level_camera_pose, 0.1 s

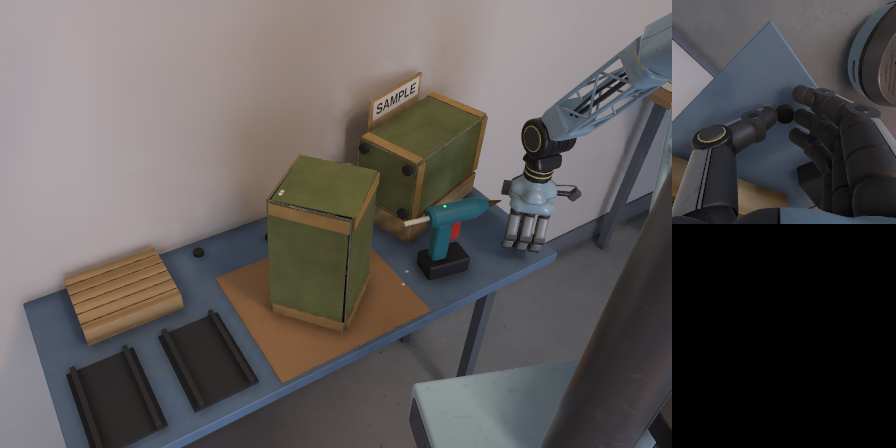R 452 944 1056, 0 100 -2, -18 -2 -98, 19, tips 0 -20 174, 30 18 177, 0 22 178, -30 18 177. Base. Camera 986, 2 65 76, 100 -3 0
R613736514500600498482498402019t500500500i500500500m500500500r500500500 B500500500

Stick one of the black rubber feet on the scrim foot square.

R613725510500600498482498402004t500503499m500496499r500499500
